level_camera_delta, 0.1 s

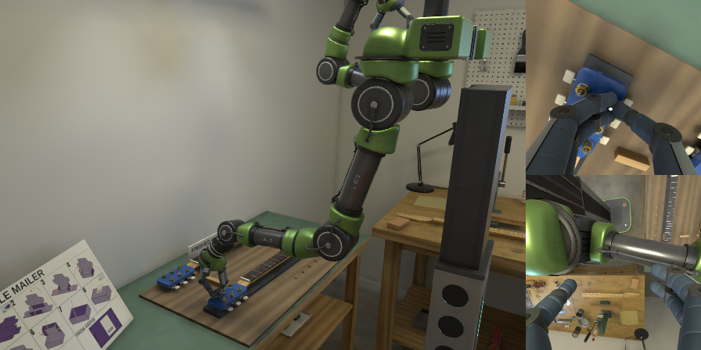R 435 -75 1463, 12 98 -13, -83 17 54, 90, tips 0 -54 146, 12 53 147, -12 53 147. L -157 744 1212, 1 100 0, -97 1 24, 0, tips 0 7 144, 12 -5 145, -12 -4 145. Base. Camera 1672, 0 27 96, 100 -1 0

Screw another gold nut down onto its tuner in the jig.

R500500500500500500501t500500500i500500500m500500500 L501498499500494501509t500508501i500491501m500490502 B500500500
